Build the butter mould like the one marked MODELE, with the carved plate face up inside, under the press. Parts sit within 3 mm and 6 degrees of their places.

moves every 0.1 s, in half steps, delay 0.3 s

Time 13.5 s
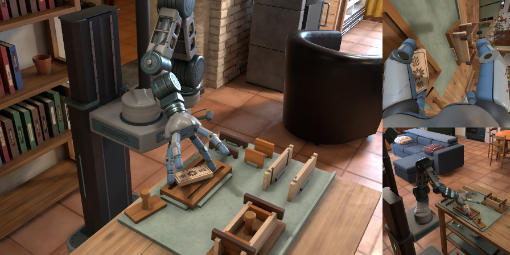C531 R509672487536559428448448432160t500409657i591500657m500593656r409500657e492580577

R499502502m500495500
Rt500503501m500498501r505500502
Rt500507502i493500502m500493502r512500503
Rt500511502i488500503m500488503r518500504
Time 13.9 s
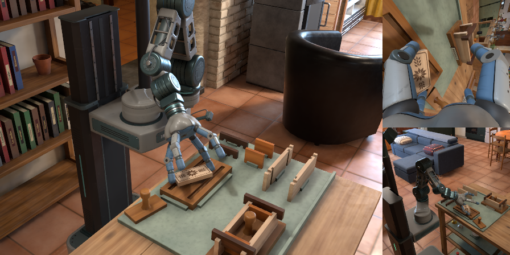C531 R509673488536559428448448432154t500412658i582500658m500584658r410500657e492580577

R500498500t500511503i487500503m500486503r518500504
R500480500t500511502
R500462500t500510502
R504450499501494503500
R508450503503484505500
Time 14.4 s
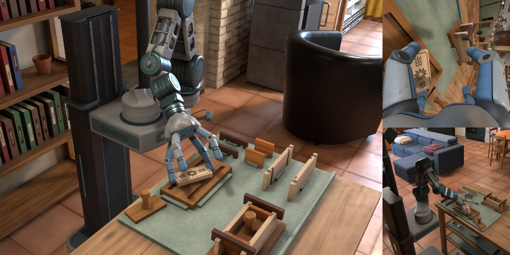C531 R509673488536559428448448432140t500414658i571500660m500573660r413500658e492580577

R518464508502474507500
R531484514502468507500
R535506514504464508500
R530522512505464510500
